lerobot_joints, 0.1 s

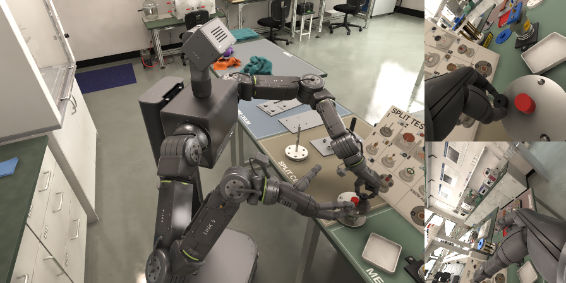R joints 15 53 19 142 48 -67 131, 475 -273 409, 69 73 5, 71 -65 -27, 81, tips 13 -10 103, 18 89 104, 3 90 105, -11 90 102, -24 88 86. L joints 87 24 -102 88 51 -61 73, 609 45 93, 1 0 -100, -100 9 -1, 12, tips 12 -22 104, 13 -55 105, 5 -38 58, -8 -35 51, -18 -34 47. Torso joints 746. Base. Camera 434 -729 852, -36 72 -60, 92 39 -8
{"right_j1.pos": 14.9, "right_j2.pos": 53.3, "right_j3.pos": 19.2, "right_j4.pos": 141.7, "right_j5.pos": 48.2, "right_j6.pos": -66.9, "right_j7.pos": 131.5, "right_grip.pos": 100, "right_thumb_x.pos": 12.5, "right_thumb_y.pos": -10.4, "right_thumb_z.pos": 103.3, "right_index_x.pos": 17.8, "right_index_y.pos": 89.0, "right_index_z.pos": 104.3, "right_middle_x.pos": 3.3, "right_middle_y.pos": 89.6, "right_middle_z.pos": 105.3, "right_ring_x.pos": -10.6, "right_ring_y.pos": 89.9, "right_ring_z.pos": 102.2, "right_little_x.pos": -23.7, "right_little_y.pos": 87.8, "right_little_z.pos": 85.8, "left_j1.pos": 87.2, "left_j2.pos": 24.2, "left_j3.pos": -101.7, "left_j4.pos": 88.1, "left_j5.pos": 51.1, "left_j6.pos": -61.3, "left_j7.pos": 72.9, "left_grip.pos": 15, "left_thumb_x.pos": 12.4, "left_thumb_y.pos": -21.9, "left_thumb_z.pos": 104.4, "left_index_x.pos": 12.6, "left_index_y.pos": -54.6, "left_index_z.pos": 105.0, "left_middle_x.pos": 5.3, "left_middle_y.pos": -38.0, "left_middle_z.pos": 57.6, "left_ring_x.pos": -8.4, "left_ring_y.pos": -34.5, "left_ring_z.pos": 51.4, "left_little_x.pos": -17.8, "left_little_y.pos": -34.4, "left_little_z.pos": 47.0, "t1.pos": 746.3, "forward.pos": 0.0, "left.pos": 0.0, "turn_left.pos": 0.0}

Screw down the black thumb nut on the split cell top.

{"right_j1.pos": 15.0, "right_j2.pos": 53.3, "right_j3.pos": 19.2, "right_j4.pos": 141.7, "right_j5.pos": 48.2, "right_j6.pos": -66.9, "right_j7.pos": 131.5, "right_grip.pos": 100, "right_thumb_x.pos": 12.5, "right_thumb_y.pos": -10.3, "right_thumb_z.pos": 103.3, "right_index_x.pos": 17.8, "right_index_y.pos": 89.0, "right_index_z.pos": 104.3, "right_middle_x.pos": 3.3, "right_middle_y.pos": 89.6, "right_middle_z.pos": 105.3, "right_ring_x.pos": -10.6, "right_ring_y.pos": 89.9, "right_ring_z.pos": 102.2, "right_little_x.pos": -23.7, "right_little_y.pos": 87.8, "right_little_z.pos": 85.8, "left_j1.pos": 87.2, "left_j2.pos": 24.2, "left_j3.pos": -101.7, "left_j4.pos": 88.0, "left_j5.pos": 51.1, "left_j6.pos": -61.2, "left_j7.pos": 72.9, "left_grip.pos": 0, "left_thumb_x.pos": 11.3, "left_thumb_y.pos": -36.2, "left_thumb_z.pos": 101.0, "left_index_x.pos": 15.2, "left_index_y.pos": -41.2, "left_index_z.pos": 101.3, "left_middle_x.pos": 5.3, "left_middle_y.pos": -38.1, "left_middle_z.pos": 57.7, "left_ring_x.pos": -8.5, "left_ring_y.pos": -34.5, "left_ring_z.pos": 50.9, "left_little_x.pos": -17.4, "left_little_y.pos": -34.4, "left_little_z.pos": 47.2, "t1.pos": 746.2, "forward.pos": -0.1, "left.pos": 0.1, "turn_left.pos": 0.0}
